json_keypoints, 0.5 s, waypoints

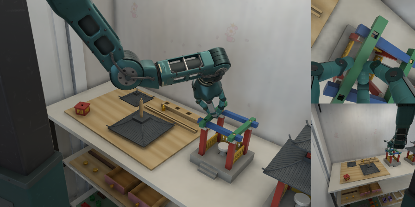R 438 -349 190, 31 -29 -91, -29 -94 19, 9, tips 0 -25 152, 6 3 154, -5 3 153. Base. Camera -465 -523 732, 79 36 -50, 42 -91 2
{"arm": {"points": [400.5, -314.8, 299.1, 442.5, -335.7, 187.7, 434.1, -362.5, 193.2], "thumb": [0.0, -24.8, 152.0], "index": [6.0, 3.4, 153.7], "middle": [-5.4, 3.1, 153.2]}, "base": [0.0, 0.0, 0.000]}

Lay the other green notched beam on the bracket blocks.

{"arm": {"points": [387.9, -332.8, 297.3, 436.6, -340.1, 187.0, 428.2, -366.8, 188.7], "thumb": [0.0, -16.5, 148.8], "index": [-9.2, -4.7, 143.7], "middle": [8.7, -4.9, 144.2]}, "base": [-0.1, 0.0, 0.000]}
